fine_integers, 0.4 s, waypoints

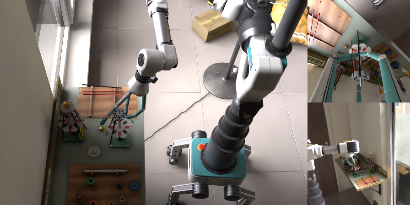R 488 84 164, 27 25 -93, -24 95 19, 80, tips 0 -6 199, 7 4 200, -108 63 186. Base. Camera 421 857 1493, -3 -53 -84, -100 -5 6
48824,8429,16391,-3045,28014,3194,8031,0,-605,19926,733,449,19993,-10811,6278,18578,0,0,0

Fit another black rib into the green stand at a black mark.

48785,8377,16249,-3041,28022,3187,7776,0,-827,19946,476,255,19842,-10820,6286,18570,-15,-6,0
